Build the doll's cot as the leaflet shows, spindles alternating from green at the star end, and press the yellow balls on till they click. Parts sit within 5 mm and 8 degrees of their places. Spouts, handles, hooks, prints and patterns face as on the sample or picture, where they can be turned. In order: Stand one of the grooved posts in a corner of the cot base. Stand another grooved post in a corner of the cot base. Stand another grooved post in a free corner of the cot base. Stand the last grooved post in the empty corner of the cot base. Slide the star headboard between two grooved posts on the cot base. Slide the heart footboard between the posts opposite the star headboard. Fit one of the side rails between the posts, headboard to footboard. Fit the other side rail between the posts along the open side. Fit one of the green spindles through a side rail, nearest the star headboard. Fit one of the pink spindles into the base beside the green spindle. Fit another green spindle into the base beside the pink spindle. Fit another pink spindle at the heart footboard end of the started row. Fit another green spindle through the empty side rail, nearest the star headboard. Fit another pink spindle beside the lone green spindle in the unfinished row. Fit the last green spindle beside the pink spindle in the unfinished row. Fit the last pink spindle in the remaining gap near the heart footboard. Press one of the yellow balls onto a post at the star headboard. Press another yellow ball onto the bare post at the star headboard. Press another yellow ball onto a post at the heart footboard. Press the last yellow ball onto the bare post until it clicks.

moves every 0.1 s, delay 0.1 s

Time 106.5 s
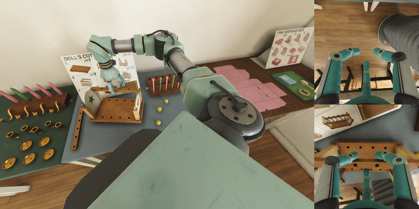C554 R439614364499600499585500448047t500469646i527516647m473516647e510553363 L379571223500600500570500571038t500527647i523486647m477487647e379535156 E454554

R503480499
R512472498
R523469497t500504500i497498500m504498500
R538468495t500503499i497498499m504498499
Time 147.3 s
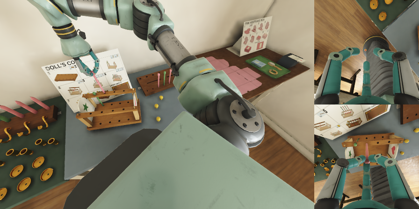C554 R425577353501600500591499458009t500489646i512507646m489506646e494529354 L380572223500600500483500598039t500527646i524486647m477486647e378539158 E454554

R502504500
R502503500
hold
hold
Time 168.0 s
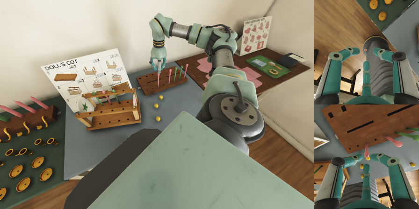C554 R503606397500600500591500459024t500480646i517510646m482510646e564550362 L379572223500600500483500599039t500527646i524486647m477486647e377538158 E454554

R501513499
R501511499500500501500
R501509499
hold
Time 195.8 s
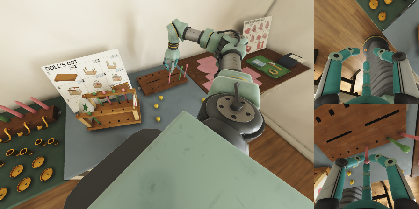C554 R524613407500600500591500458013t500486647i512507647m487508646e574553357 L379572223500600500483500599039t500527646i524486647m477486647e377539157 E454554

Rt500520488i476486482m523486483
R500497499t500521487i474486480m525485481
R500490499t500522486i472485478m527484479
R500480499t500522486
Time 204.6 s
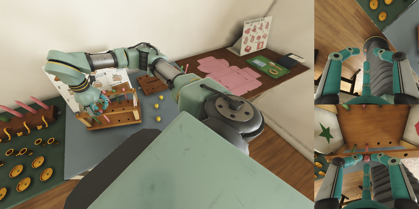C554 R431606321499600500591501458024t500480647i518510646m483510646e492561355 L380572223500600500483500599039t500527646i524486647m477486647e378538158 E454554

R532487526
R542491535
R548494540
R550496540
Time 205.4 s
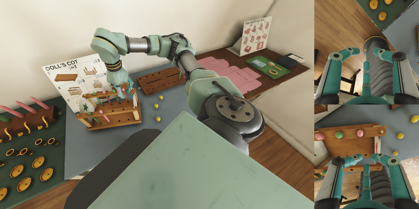C554 R460602345499600500591501458024t500480647i518510646m483510646e523557365 L379572223500600500483500599039t500527646i524486647m477486647e378539157 E454554

R550499541e555497500
R549499541500500499500e551498497
R549499541
R549499541
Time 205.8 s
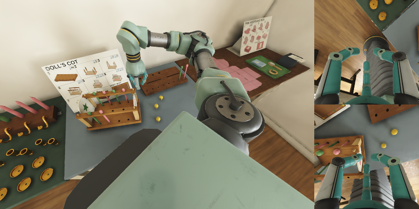C554 R477602360499600500591501458024t500480647i518510646m483510646e545556366 L379573223500600500483500599039t500527646i524486647m477486647e378539157 E454554

R550499540
R550499540
R549498540
R549499541
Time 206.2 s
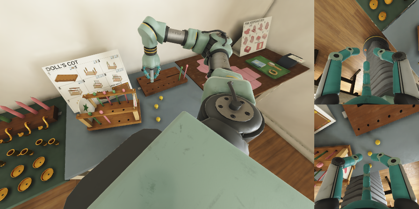C554 R495602375499600500591500458024t500480647i518510646m483510646e562554362 L379573223500600500483500599039t500527646i524486647m477486647e377539157 E454554

R549499540
R549499540
R549499540
R549499540
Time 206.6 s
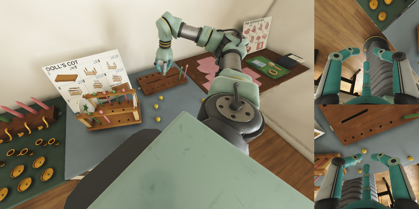C554 R512602390499600500591500458024t500480647i518510646m483510646e574552358 L379573223500600500483500599039t500527646i524486647m477486647e377539157 E454554

R549499540
R548499540
R548501539501499499500
R546502537
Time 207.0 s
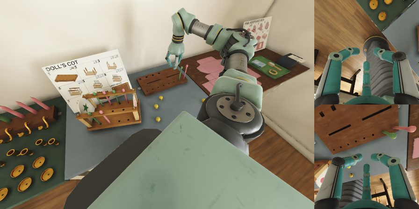C554 R530603405499600499591500458024t500480647i518510646m483510646e579551355 L379573223500600500483500599039t500527646i524486647m477486647e377539157 E454554

R539504531
R530505524
R519508515
R511510509
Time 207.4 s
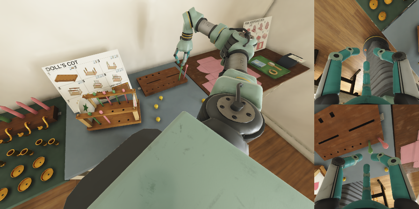C554 R544605416500600500591500459024t500480647i518510646m483510646e579551355 L379573223500600500483500599039t500527646i524486647m477486647e377539157 E454554

R505507503
hold
hold
hold
hold
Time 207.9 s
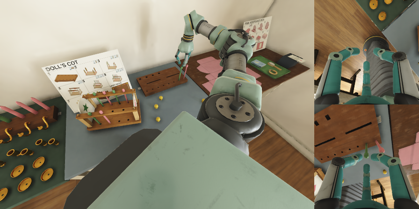C554 R546607418500600500591500459024t500480647i518510646m483510646e578552355 L379573223500600500483500599039t500527646i524486647m477486647e377539157 E454554

hold
R499498498
hold
R499498498
hold
R500498498
hold
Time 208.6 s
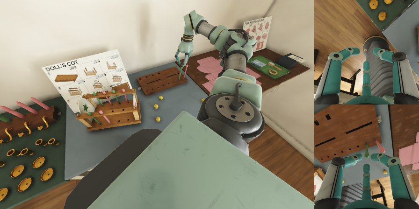C554 R545607417500600500591500459024t500480647i518510646m483510646e579552355 L379573223500600500483500599039t500527646i524486647m477486647e377539157 E454554

R500499498
R500506499
R500514499
R501517499
R501515499
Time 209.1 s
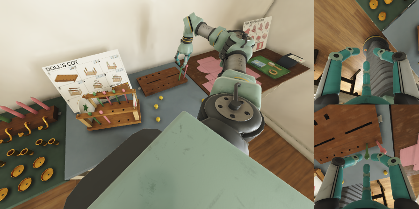C554 R545611417500600500591500459024t500480647i518510646m483510646e579553355 L379573223500600500483500599039t500527646i524486647m477486647e377539157 E454554

R501508499
hold
R500499498
Rt500503500i498499500m502498500
Rt500505500i497498500m504498500
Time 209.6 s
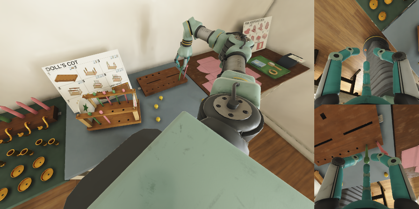C554 R545614417500600500591500459024t500480647i518510646m483510646e579554355 L379573223500600500483500599039t500527646i524486647m477486647e377539157 E454554

Rt500505500m504498500
Rt500505500i497498500m504498500
Ri497498500m503498500
Ri497498500
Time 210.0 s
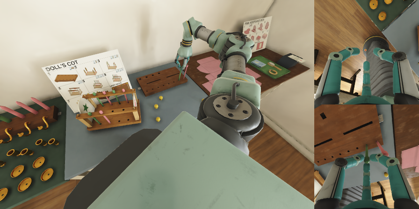C554 R545614417500600500591500459016t500485647i515508646m486508646e579554355 L379573223500600500483500599039t500527646i524486647m477486647e377539157 E454554

Rt500508496i490494495m510494494
Rt500517490i480488486m521488485
R500498499t500520488i477487483m524486482
R500491499t500518490i478488485m522488485
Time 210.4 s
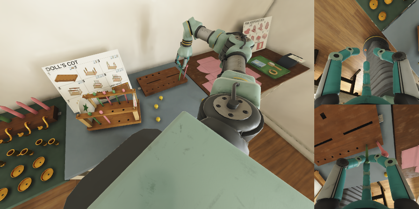C554 R545614417500600500591500459008t500489645i512506645m490506645e579554355 L379573223500600500483500599039t500527646i524486647m477486647e377539157 E454554

R500481499t500520488i476486482m525486482
R499469498t500520487i475486481m525485481
R498462496
R489457488t500520488i475486482m525486482
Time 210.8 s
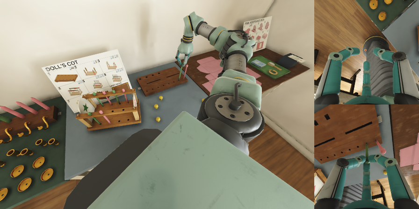C554 R545607417500600500591500459008t500489645i511507645m490506645e579552355 L379573223500600500483500599039t500527646i524486647m477486647e377539157 E454554

R479455479
R468459469i475485481m525485481
R462466463
R457475459
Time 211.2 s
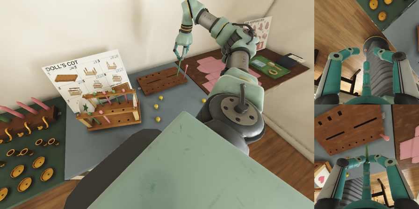C554 R537592410500600501591500459008t500489645i512506645m490506645e579548355 L379573223500600500483500599039t500527646i524486647m477486647e377539157 E454554

R456481457i475486482m525486482
R455485456
R455487456
R455488456499500501500t500519489i476486483m524486483
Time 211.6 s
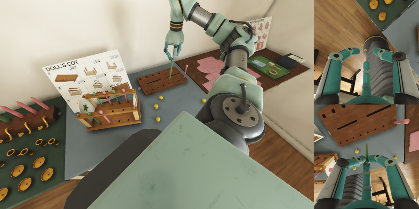C554 R521586395501600501591500459008t500489645i512507645m490506645e577547356 L379573223500600500483500599039t500527646i524486647m477486647e377539157 E454554

R455489456
R455489456
R455489456t500518489i477487483m523487483
R455488457i478488484m522488484
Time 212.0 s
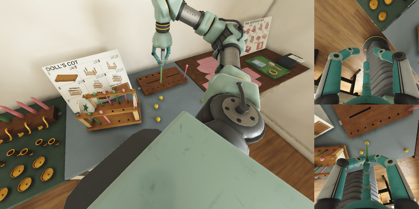C554 R504582379500600500591500459008t500489645i512506645m490506645e570546359 L379573223500600500483500599039t500527646i524486647m477486647e377539157 E454554

R455488457t500517490i478488485m521488485e460490511
R455488457
R456489456
R455489456
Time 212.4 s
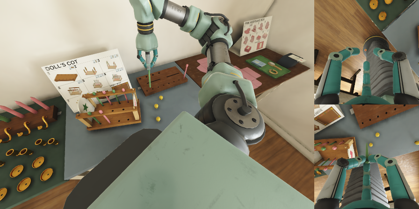C554 R488577364500600500591500459008t500489645i512506645m490506645e556543364 L379572223500600500483500599039t500527646i524486647m477486647e377539157 E454554

R455489456e446492505
R455489457e444491502
R456489457e444491499
R456490457
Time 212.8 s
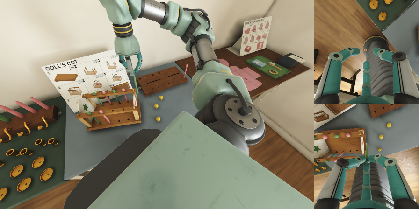C554 R471574349500600500591500459008t500489645i512506645m490506645e537540366 L379572223500600500483500599039t500527646i524486647m477486647e378539158 E454554

R456490457
R456491457
R456493457e442490484
R461496462
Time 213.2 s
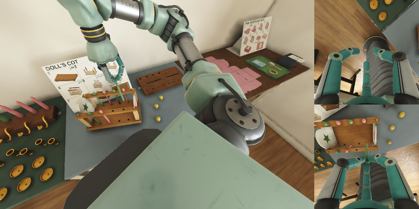C554 R455571333500600500591500459008t500489645i512506645m490506645e516537363 L379573223500600500483500599039t500527646i524486647m477486647e378539158 E454554

R469500469
R482507481
R492512491
R499510498
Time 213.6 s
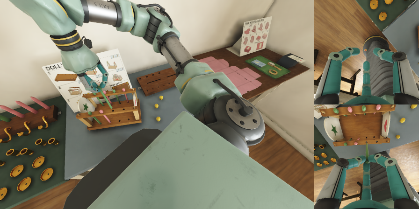C554 R444572323500600500591500458008t500489645i512506645m490506645e501535359 L380573223500600500483500598039t500527646i524486647m477486647e378539158 E454554

R501505500
hold
hold
hold
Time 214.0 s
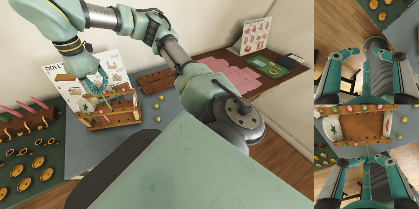C554 R443574323500600500591500458008t500489645i512506645m490506645e500537358 L380572223500600500483500599039t500527646i524486647m477486647e378539158 E454554

hold
hold
R504499501
R504499502
hold
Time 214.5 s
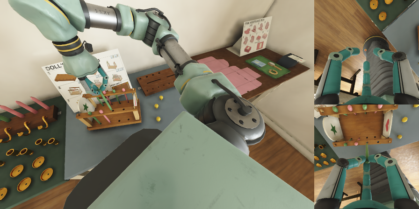C554 R444574323500600500591500459008t500489645i512506645m490506645e500537358 L380572223500600500483500598039t500527646i524486647m477486647e378539158 E454554

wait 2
Rt500516491m521489486
R501499499499500500500
R501499499499500499500
R501501499
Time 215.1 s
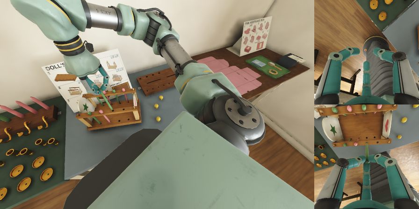C554 R444574323500600500591500458008t500489645i512506645m490506645e501538359 L380572223500600500483500599039t500527646i524486647m477486647e378539158 E454554

R501503500
R501505500i479488486
R502506500
R502506500
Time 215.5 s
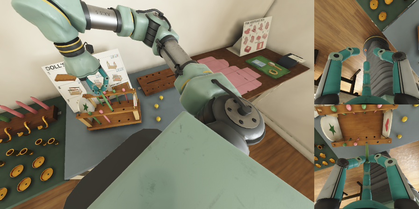C554 R444575323501600499591499459008t500489645i512506645m490506645e500538359 L380572223500600500483500599039t500527646i524486647m477486647e378539158 E454554

R502506500
R502506500
R502505500
R502503500
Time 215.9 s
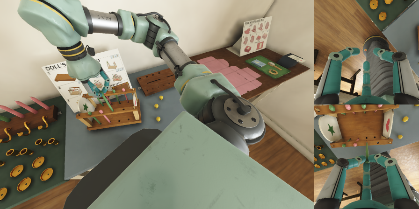C554 R444578323501600499591499458008t500489645i512506645m490506645e500540359 L380572223500600500483500599039t500527646i524486647m477486647e378539158 E454554

Ri479489486m520489487
hold
hold
R501507499499500500500
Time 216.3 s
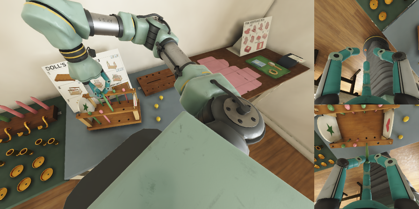C554 R444579323501600499591499458008t500489645i512507645m490506645e500541359 L380572223500600500483500599039t500527646i524486647m477486647e378539158 E454554

R501516499t500515491
R501527500i480489486
R502532500
R502535500500500501500
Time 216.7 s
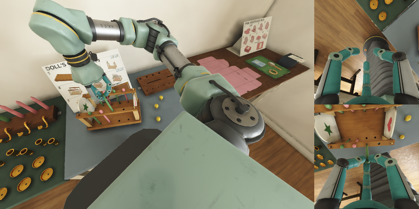C554 R444584323501600498591498459008t500489645i512507645m490506645e500545359 L380572223500600500483500599039t500527646i524486647m477486647e378539158 E454554

R502535500t500516491i479488486m521489486e501530500
R502534500
R502531500
R502525499
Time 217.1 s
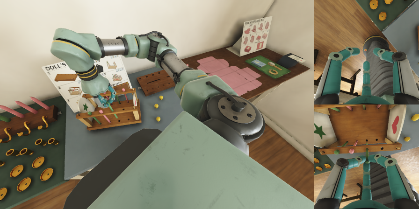C554 R444597323500600498591499459008t500489645i512507645m490506645e501555360 L380572223500600500483500599039t500527646i524486647m477486647e378539158 E454554

R501519500
R501515499
R501514500
R501513500
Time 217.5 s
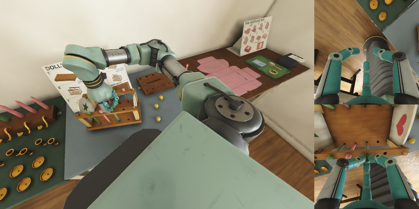C554 R444605323500600498591499459008t500489645i512506645m490506645e502561360 L380572223500600500483500599039t500527646i524486647m477486647e378539158 E454554

R502512500
hold
hold
hold
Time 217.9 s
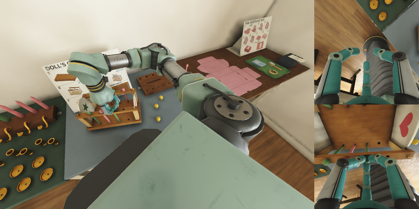C554 R444610323500600498591499459008t500489645i512506645m490506645e503564359 L380572223500600500483500599039t500527646i524486647m477486647e378539158 E454554

Rt500512494i484491490m515491491
Rt500504498i494497497m505497497
Rt500499500i501500500m499500500
Rt500498500i502501500m498501500
Rt500497500i502502500m498502500
Rt500496500i503502500m497502500
Rt500494500i504503500m496503500
Ri503502501m496502501
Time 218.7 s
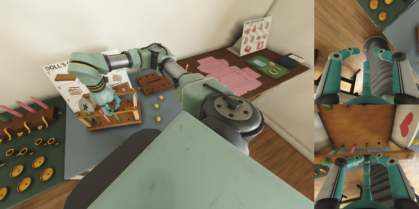C554 R444610323500600498591499459017t500484646i515509645m486508646e503564359 L379572223500600500483500599039t500527646i524486647m477486647e378539158 E454554

R501499500
Rt500498501
hold
Rm499500500
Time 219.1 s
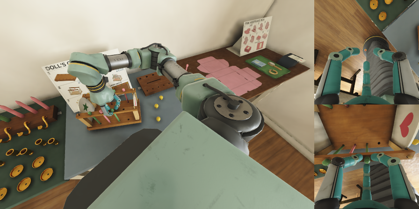C554 R444610323500600498591499459024t500480646i518510646m483510647e503564359 L380572223500600500483500599039t500527646i524486647m477486647e378539158 E454554

R502497500
R502490500
R503482501
R509478507
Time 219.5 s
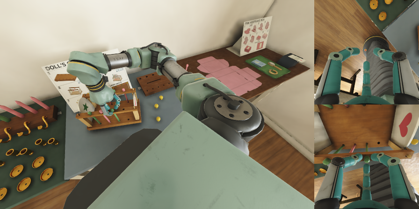C554 R444608323500600498591499459025t500479647i518510646m483510647e503563360 L380572223500600500483500599039t500527646i524486647m477486647e378539158 E454554

R518481515
R531487526
R541491535
R547494541e557496513
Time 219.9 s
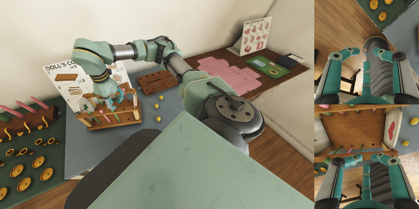C554 R451602329500600498591499459025t500479647i518510646m482510647e509558362 L380572223500600500483500598039t500527646i524486647m477486647e378539158 E454554

R549496542
R549498542
R549499542
R549499542
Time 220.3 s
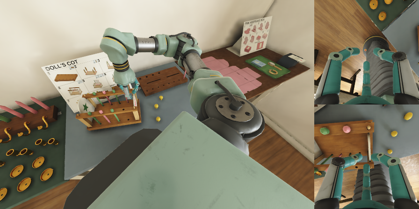C554 R468602344500600498591499459025t500479647i518510646m482510647e530557366 L379572223500600500483500599039t500527646i524486647m477486647e378539157 E454554

R549499542
R549499541501500500500
R548499542
R548499542
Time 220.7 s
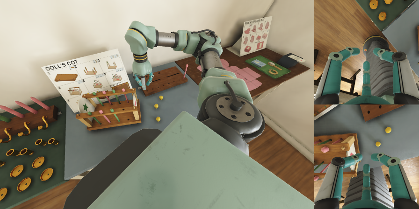C554 R485602359500600498591499459025t500479647i518510646m482510647e552554365 L379572223500600500483500599039t500527646i524486647m477486647e378539157 E454554

R548499542
R549499541
R548498541
R548498541
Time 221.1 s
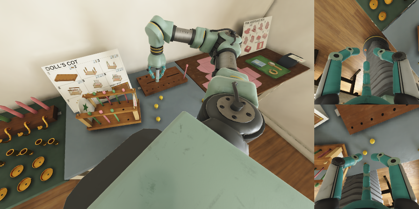C554 R502602375500600498591500459025t500479647i518510646m482510647e569552360 L379572223500600500483500599039t500527646i524486647m477486647e377539157 E454554

R548499541
R548499541
R548499542
R548499542
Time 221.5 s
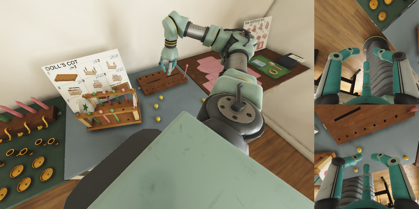C554 R520602390500600498591500459025t500479647i518510646m482510647e579551355 L379572223500600500483500599039t500527646i524486647m477486647e377539158 E454554

R548499541
R548499541502500500500
R548500541
R547501540
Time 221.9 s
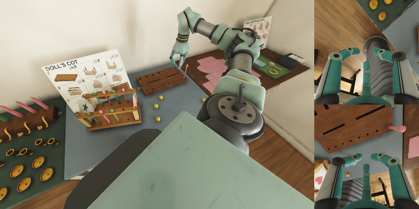C554 R537602405499600499591500459025t500479647i518510646m482510647e583550353 L379572223500600500483500599039t500527646i524486647m477486647e377539157 E454554

R545502538
R538504532
R529505525
R519508516
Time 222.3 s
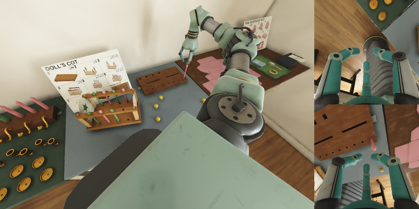C554 R552604419499600499591500459025t500479647i518510646m482510647e581550354 L379572223500600500483500599039t500527646i524486647m477486647e377539157 E454554

R511509509
R505507503
hold
hold
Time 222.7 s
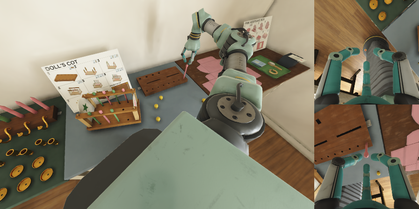C554 R556607422500600500591500459025t500479647i518510646m482510647e578551355 L379572223500600500483500599039t500527646i524486647m477486647e377539157 E454554

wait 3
R499498497
R498498497
hold
hold
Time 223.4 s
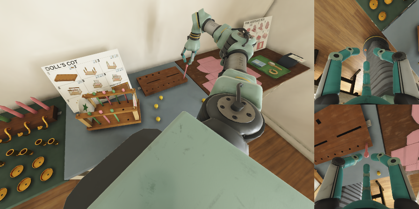C554 R556607422500600500591500458025t500479647i518510646m482510647e579551355 L379572223500600500483500599039t500527646i524486647m477486647e377539157 E454554

hold
R500506499
R500514499
R501518500
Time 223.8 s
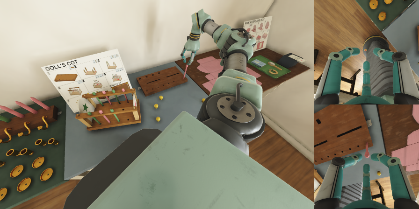C554 R556608422500600500591500459025t500479647i518510646m482510647e579551355 L379572223500600500483500599039t500527646i524486647m477486647e377539157 E454554

R501514500500501500500
R501508499
hold
R500499498
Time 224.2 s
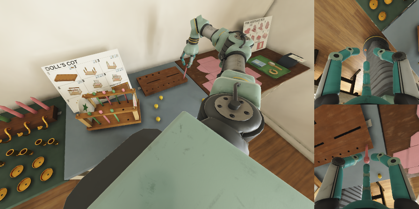C554 R556614422500600500591500458025t500479647i518510646m482510647e578553355 L379572223500600500483500599039t500527646i524486647m477486647e377539157 E454554

Rt500505500i497498500m504498500
Rt500506500i496498500
Rt500506500i496498500m505498500
Rt500504500i496497500m504498500
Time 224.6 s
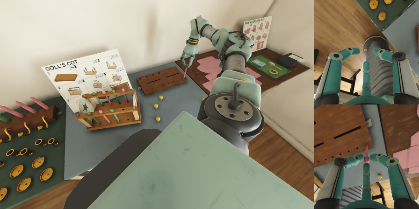C554 R556613422500600500591500458018t500484647i515509647m485508647e578553355 L379572223500600500483500599039t500527646i524486647m477486647e377539157 E454554

Rt500504498i496497498m505497498
Rt500512494i486492492m514492492
R500497499t500515492i482490489m518489488
R500490499t500516492i481489488m519489488
